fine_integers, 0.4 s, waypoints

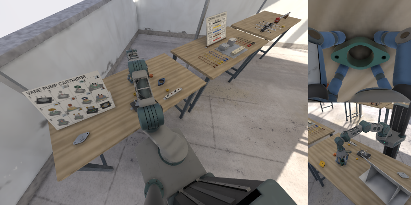R 740 -16 23, 0 0 -100, 100 3 0, 77, tips 0 -48 157, 48 0 158, 0 48 158, -47 0 157. Base. Camera 5 134 718, 51 -23 -83, -41 -91 0
73979,-1591,2255,21857,22533,1,7660,0,-4758,15704,4793,0,15751,0,4802,15755,-4739,0,15695,0,0,0

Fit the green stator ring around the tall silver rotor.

73990,-1592,2255,21858,22529,5,6497,0,-4047,15748,4118,0,15753,0,4128,15757,-4158,0,15731,6,0,-1
